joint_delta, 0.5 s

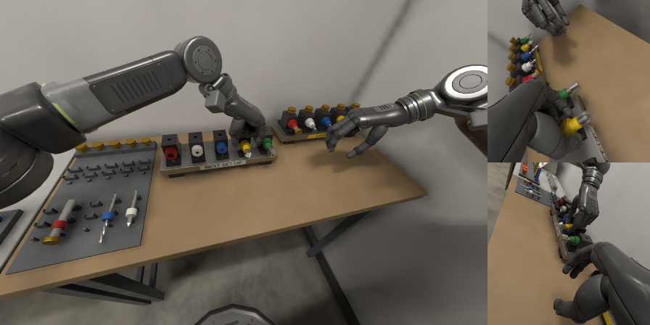R joints 94 84 -58 95 134 -81 -46, 457 -366 96, 0 28 -96, 44 86 25, 40, tips 15 19 125, 23 74 125, 6 75 125, -10 40 66, -21 39 60. L joints 116 5 -84 69 113 -67 -27, 540 -135 74, 0 0 -100, 1 100 0, 17, tips 15 -24 124, 15 -70 125, 6 -43 73, -10 -39 65, -21 -39 59. Torso joints 118. Base. Head -15 31. Camera 219 -26 361, 66 -22 -72, -24 -97 7

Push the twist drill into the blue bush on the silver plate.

R499500499500500501499501t500500500i500500500m500500500r501500500l500500500 L522612516632517484536493t501497500i501503500m500500500r500499502l500500500 B500500500
